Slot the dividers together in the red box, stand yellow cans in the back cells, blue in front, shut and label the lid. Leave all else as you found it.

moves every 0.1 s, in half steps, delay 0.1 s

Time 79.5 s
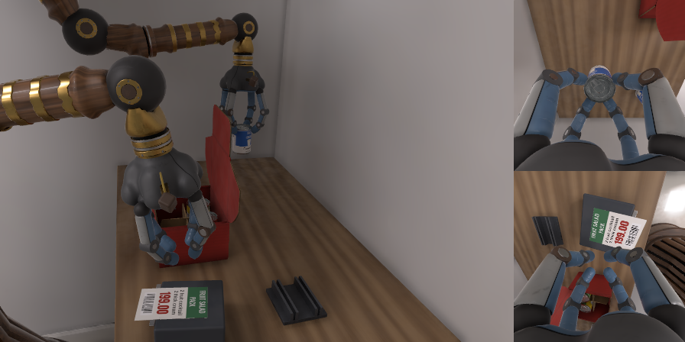C522 R474598395520598506413515546032t500474679i525500679m500525678r474500679e356540390 L494584541502600493454494411050t500545679i544500679m500476678r475500678e396519505

Re513534498 L497528500e504530501
R499500499e511530500 L497524500e504524501
Re511522500 L497516500e506518503
R497500500 L497508500e506508503
Li481503493m503514493r513503493
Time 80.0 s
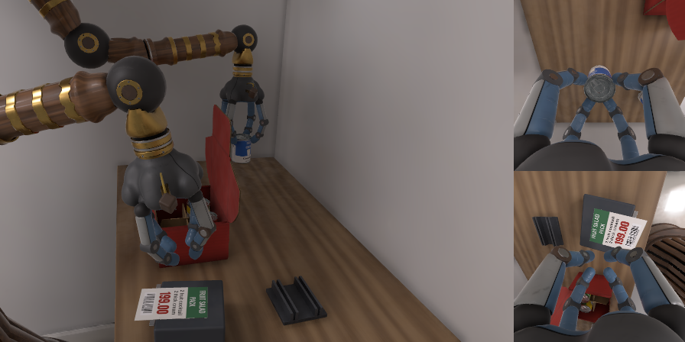C522 R474598395520598507413515546032t500474679i525500679m500525678r474500679e357549390 L494591541502600493454495411050t500545679i544500679m500476678r475500678e396528505

hold
hold
hold
B496500500
B485500500
B470500500
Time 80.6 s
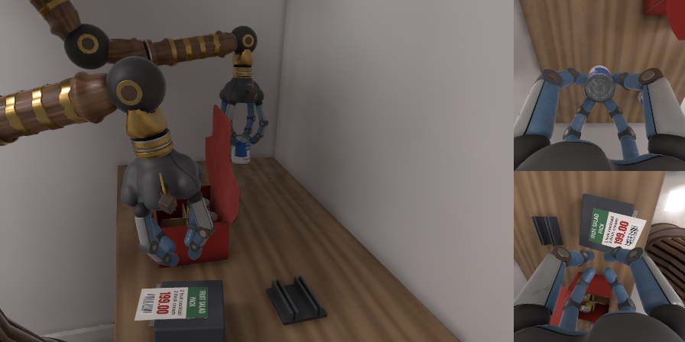C522 R473599395519598506412514546032t500474679i525500679m500525678r474500679e357549389 L493592541502600493454494411050t500545679i544500679m501476678r475500678e396528505

B457500500
B450500500
B449500500
L500500500 B455500500
B467500500
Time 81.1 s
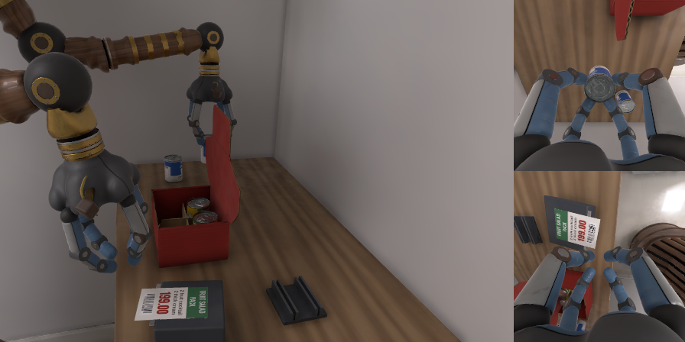C522 R445598386520598507413515546032t500474679i525500679m500525678r474500679e330549381 L466590532503600493454495411050t500545679i544500679m501476678r475500678e369528496

B483500500
hold
Lt500486495r512504494
hold
hold
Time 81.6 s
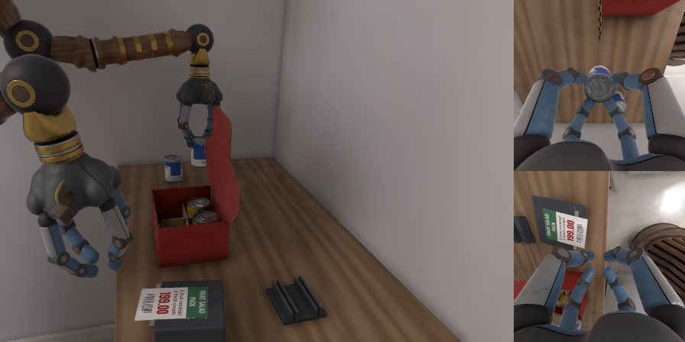C522 R444599385520598506412514546032t500474679i525500679m500525678r474500679e327549379 L464592531502600493454494411050t500545679i544500679m501476678r475500678e366527495

hold
hold
hold
hold
hold
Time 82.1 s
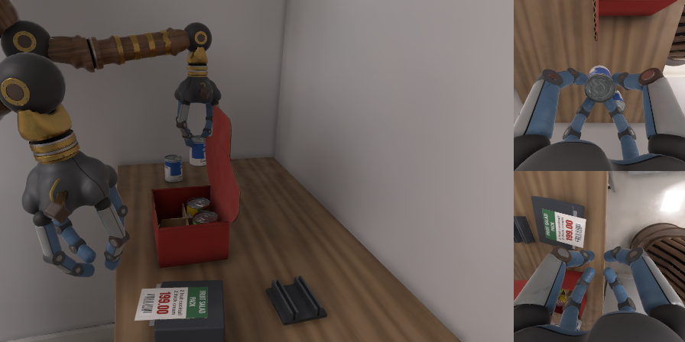C522 R443598385520598507413515546032t500474679i525500679m500525678r474500679e326549379 L463591531502600493454495411050t500545679i544500679m501476678r475500678e365528495

R504496504 L496498499500502500500
R529476516503500503500 L477492484500516500500
R556454531506500508500 L460490467500530500500
R572444538506498511500 L452492460500536500500
R575444541506498511500 L454492459500538500500m502513494r511504495
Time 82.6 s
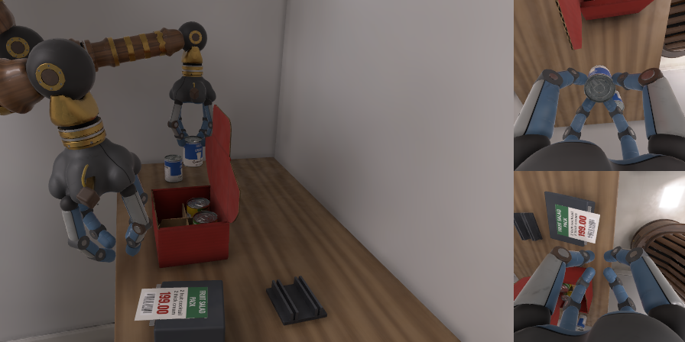C522 R452592390516598509412510546032t500474679i525500679m500525678r474500679e336549378 L458591526501600493441495419050t500545679i544500679m501476678r475500678e361531494

R573444539507500510500 L455492460500538500500
R573446539507500510500 L455492460499536501500
R572446541507498510500 L458492460499536501500i480503492
R569448544507498510500 L468492458499538501500
R568460551507498510500 L485494452499536501500
